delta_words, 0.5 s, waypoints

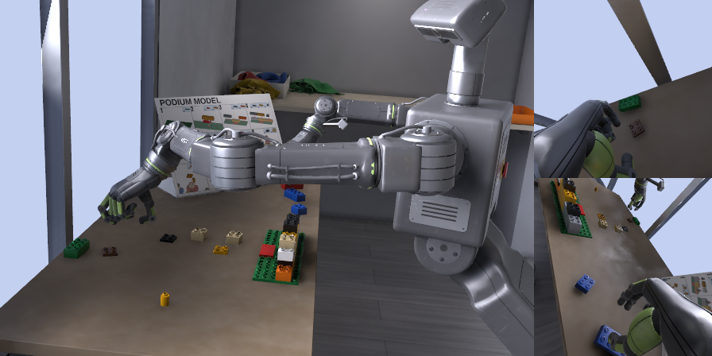R 116 481 1721, 1 100 0, -82 0 -57, 44, tips 15 17 124, 24 77 125, 7 77 125, -10 40 66, -21 39 60. L -272 486 1272, 1 100 1, 96 -1 29, 28, tips 16 -17 107, 16 -77 107, 6 -44 74, -10 -40 66, -22 -39 60. Base. Camera 1293, 2 27 96, 100 -6 0

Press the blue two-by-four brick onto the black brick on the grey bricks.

R down 14 away 28 tipaway 0t500500500i500500500m500500500r500500500l500500500 L left 37 down 35 near 2 tipaway 0 close 1t500500500i500500500m500500500r500500500l500500500 B500500500
